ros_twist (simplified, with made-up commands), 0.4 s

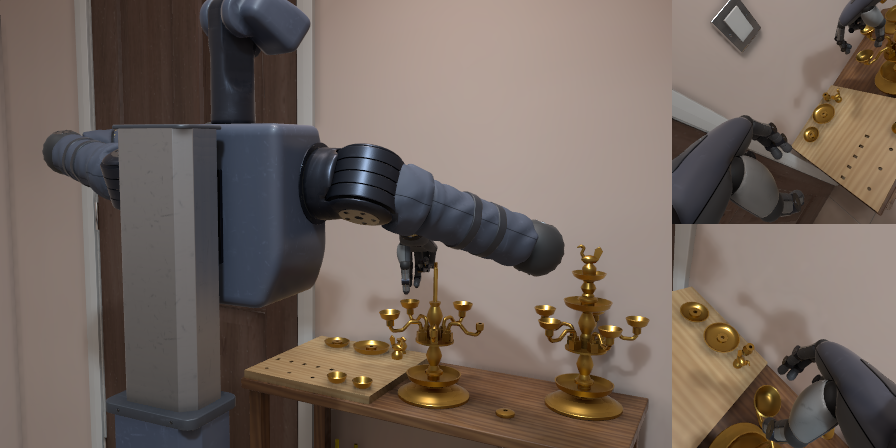R 531 -123 222, 1 0 -100, 99 15 1, 55, tips 15 12 124, 23 82 125, 7 82 125, -10 40 66, -22 39 60. L 460 220 343, 0 0 -100, -86 50 0, 47, tips 15 -16 124, 24 -78 126, 7 -77 125, -10 -40 66, -22 -39 59. Base. Camera -876 -654 529, 89 45 -12, 45 -89 0

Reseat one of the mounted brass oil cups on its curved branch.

right_twist: {linear: {x: -0.003, y: -0.001, z: -0.057}, angular: {x: -0.02, y: 0.03, z: 0.00}}
right_gripper: {position: 0.055}
right_thumb: {thumb_x: 0.000, thumb_y: 0.000, thumb_z: 0.000}
right_index: {index_x: 0.000, index_y: 0.000, index_z: 0.000}
right_middle: {middle_x: 0.000, middle_y: 0.000, middle_z: 0.000}
right_ring: {ring_x: 0.000, ring_y: 0.000, ring_z: 0.000}
right_little: {little_x: 0.000, little_y: 0.000, little_z: 0.000}
left_twist: {linear: {x: 0.000, y: 0.000, z: 0.000}, angular: {x: 0.00, y: 0.00, z: 0.00}}
left_gripper: {position: 0.047}
left_thumb: {thumb_x: 0.000, thumb_y: 0.000, thumb_z: 0.000}
left_index: {index_x: 0.000, index_y: 0.000, index_z: 0.000}
left_middle: {middle_x: 0.000, middle_y: 0.000, middle_z: 0.000}
left_ring: {ring_x: 0.000, ring_y: 0.000, ring_z: 0.000}
left_little: {little_x: 0.000, little_y: 0.000, little_z: 0.000}
cmd_vel: {linear: {x: 0.000, y: 0.000}, angular: {z: 0.000}}
